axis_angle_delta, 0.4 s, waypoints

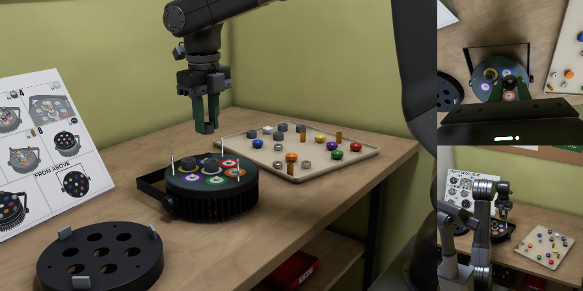R 555 61 148, 1 -1 -100, -8 -100 1, 28. Base. Camera -49 677 414, 64 -69 -34, -74 -67 -4

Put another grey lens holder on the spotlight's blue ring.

position: -0.5 1.4 -4.2; rotation: -0.08 0.67 -0.74 0.3; gripper: 0.0
base: 0.0 0.0 0.0
